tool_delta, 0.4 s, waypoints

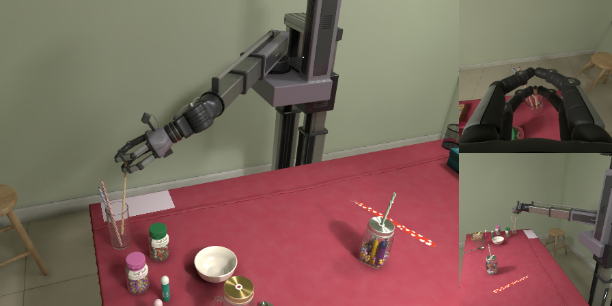R -284 622 1009, -85 44 -30, -29 8 95, 0, tips 19 -7 146, 18 6 145, -18 9 147, -18 -10 147. Camera 1648, 1 50 87, 100 -3 0

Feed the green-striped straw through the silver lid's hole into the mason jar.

R478502511t500501499i500498499m500494498r500506498
